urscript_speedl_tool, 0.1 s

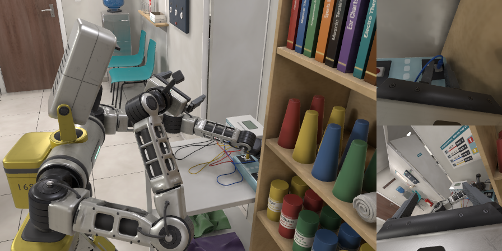R -9 334 905, 46 7 88, 79 42 -45, 110. L 386 727 1089, 82 57 1, 2 0 -100, 26. Base. Camera 1635, 0 45 89, 100 -1 0

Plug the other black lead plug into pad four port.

speedl(in_tool([0.000, 0.000, 0.000, 0.00, 0.00, 0.00]), a=5) # right
rq_move(0) # right
speedl(in_tool([0.005, 0.003, -0.019, 0.00, 0.00, 0.00]), a=5) # left
rq_move(195) # left
set_base([0.000, 0.000, 0.00])
